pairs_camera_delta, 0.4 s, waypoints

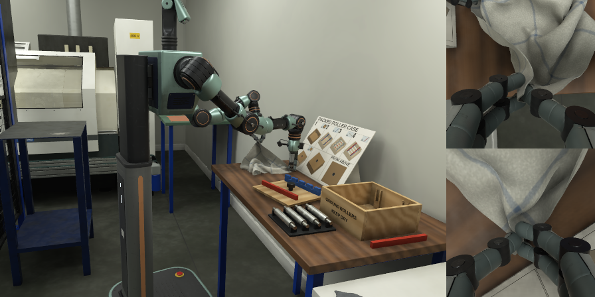R 344 96 1718, -2 96 27, 31 -25 92, 0, tips 0 -8 145, 12 3 147, -12 3 146. L 195 -45 1834, 16 98 -12, -98 14 -17, 0, tips 0 7 146, 12 -4 148, -12 -1 147. Base. Camera 525, 3 -97 -24

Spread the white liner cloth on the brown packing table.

R: position x=-1 y=-21 z=-5 thumb thumb_x=+0 thumb_y=+13 thumb_z=-7 index index_x=+0 index_y=-11 index_z=-6 middle middle_x=+0 middle_y=-10 middle_z=-5 | L: position x=+0 y=+0 z=+0 rotation rx=-0.3 ry=-0.8 rz=+0.3 thumb thumb_x=+0 thumb_y=-15 thumb_z=-7 index index_x=+0 index_y=+12 index_z=-5 middle middle_x=+0 middle_y=+10 middle_z=-5 | base forward=+0 left=+0 turn_left=+0.0
